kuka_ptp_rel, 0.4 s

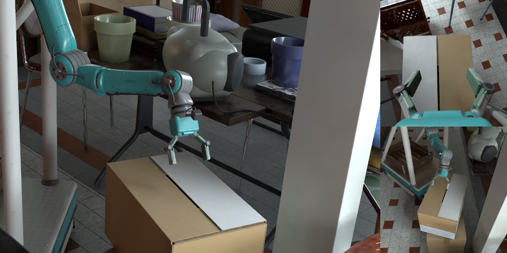R joints 29 17 84 -19 -74 33, 849 -393 688, 24 -50 -84, -88 -47 3, 96. Camera 804 -1916 1426, 2 92 -38, 100 1 8

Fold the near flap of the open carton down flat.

PTP_REL {A1 -0.25, A2 -2.22, A3 4.77, A4 0.10, A5 -2.49, A6 -0.64}
